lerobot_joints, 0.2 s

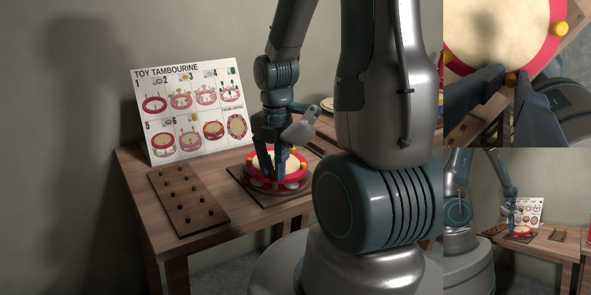R joints 2 14 138 -7 33 -121, 359 -27 67, -9 -6 -99, -82 -56 11, 19. Torso joints 45. Camera -230 273 491, 85 -23 -48, -27 -96 -1
{"j1.pos": 2.1, "j2.pos": 14.0, "j3.pos": 137.7, "j4.pos": -6.6, "j5.pos": 33.2, "j6.pos": -120.7, "grip.pos": 21, "t1.pos": 45.1}

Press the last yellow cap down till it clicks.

{"j1.pos": 2.0, "j2.pos": 13.7, "j3.pos": 137.7, "j4.pos": -6.5, "j5.pos": 33.5, "j6.pos": -120.7, "grip.pos": 21, "t1.pos": 45.2}
